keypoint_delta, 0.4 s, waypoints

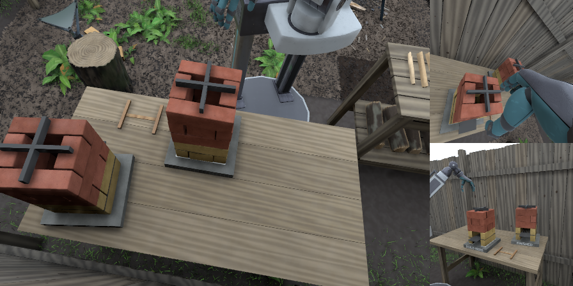R 75 425 562, 0 100 2, -70 1 -71, 80, tips 15 0 122, 21 95 122, 4 95 123, -13 96 120, -28 95 102. Base. Camera 990, 4 90 44, 100 -4 0

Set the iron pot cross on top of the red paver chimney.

R500498501504500504498501498t500500500i500500500m500500500r500500500l500500500 B500500500
